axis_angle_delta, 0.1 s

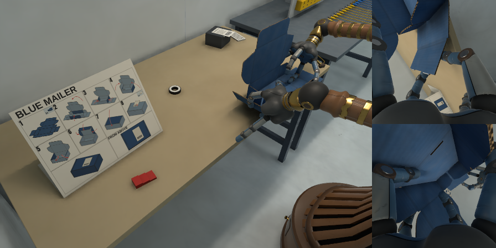R 583 -104 61, -1 84 -54, 1 54 84, 65, tips 0 -55 176, 123 -1 171, 0 30 179, -69 -1 178. L 519 240 88, 68 -21 -70, -73 -32 -61, 39, tips 0 31 180, 140 0 163, -2 -28 179, -146 0 157. Base. Camera 129 984 748, 54 -51 -68, -69 -72 -1

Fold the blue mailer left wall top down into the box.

right position: -0.3 0.1 -0.7; rotation: 0.82 0.16 0.55 0.8; gripper: 8.9; thumb: 0.0 -2.4 0.3; index: -0.3 -0.1 0.1; middle: 0.0 0.0 0.0; ring: 1.0 0.0 -0.1
left position: 0.0 -1.3 0.3; rotation: 0.60 -0.18 -0.78 8.9; gripper: 3.7; thumb: 0.0 -0.2 -0.1; index: 0.5 0.0 -0.4; middle: 0.2 0.0 0.0; ring: 0.0 0.0 0.0
base: 0.0 0.0 0.0
